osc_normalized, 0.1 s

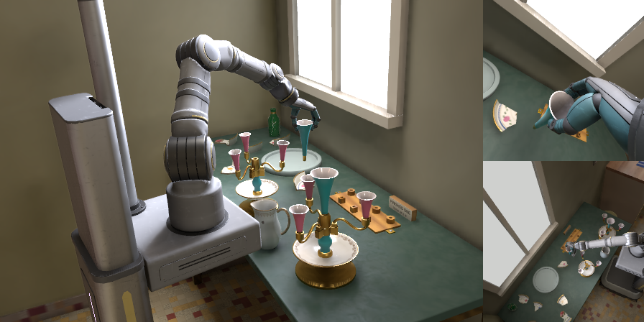R 557 241 251, 7 13 -99, 93 -37 2, 35, tips 13 15 104, 20 64 105, 6 61 105. Base. Camera -328 -958 761, 44 81 -38, 86 -50 -7

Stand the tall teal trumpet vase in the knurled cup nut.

[-0.121, 0.041, 0.050, -0.012, -0.005, -0.016, 0.50, 0.000, 0.000, 0.000, 0.000, 0.000, 0.000, 0.000, 0.000, 0.000, 0.000, 0.000, 0.000]
